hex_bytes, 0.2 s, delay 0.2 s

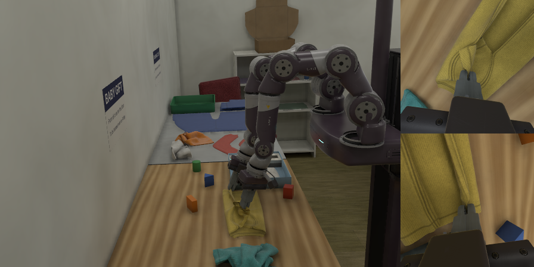R 90 700 1526, -42 91 -7, -91 -42 3, 3. L 121 659 1289, -30 95 6, 88 25 41, 2. Base. Camera 734, -2 29 96, 100 5 0

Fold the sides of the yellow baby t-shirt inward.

7FE7E28087E28017FFF9D7E082F85584A8237B6FD2800800800
